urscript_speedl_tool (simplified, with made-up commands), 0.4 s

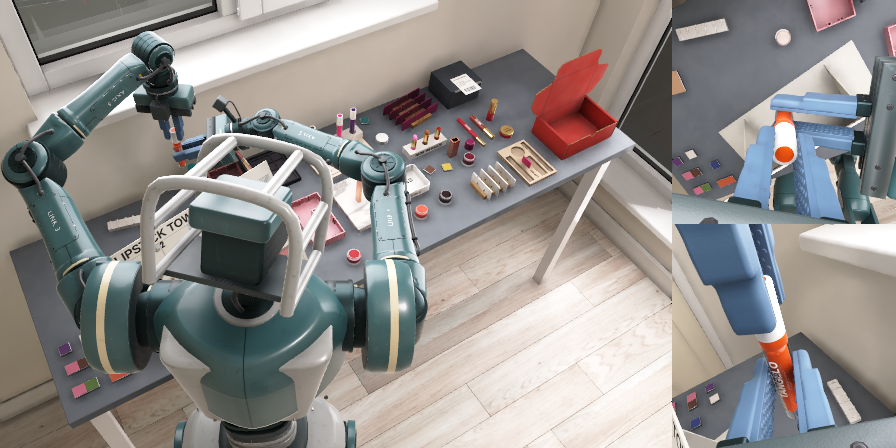R -318 1030 974, -95 29 -12, -12 1 99, 15. L -320 970 973, 1 100 0, 99 -1 -11, 16. Base. Camera 1366, 2 80 60, 100 -2 0

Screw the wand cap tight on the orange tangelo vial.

right: speedl(in_tool([0.000, 0.000, 0.000, 0.00, 0.00, 0.00]), a=5)
right: rq_move(255)
left: speedl(in_tool([0.001, -0.001, 0.000, -0.02, 0.00, 1.00]), a=5)
left: rq_move(255)
set_base([0.000, 0.000, 0.000])
